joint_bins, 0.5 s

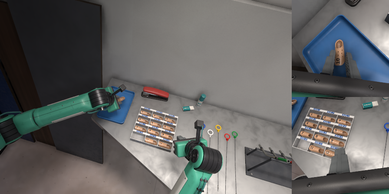R joints 14 8 18 129 32 -111 157, 531 -314 131, 57 28 -77, 44 -90 0, 0. L joints 47 16 -58 91 -157 75 3, 694 12 26, 59 -16 -79, -69 -61 -38, 22. Torso joints 671. Camera 186 -193 832, 58 8 -81, 26 -96 10

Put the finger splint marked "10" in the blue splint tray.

128 128 128 128 128 128 128 0 128 128 128 129 127 128 129 70 128
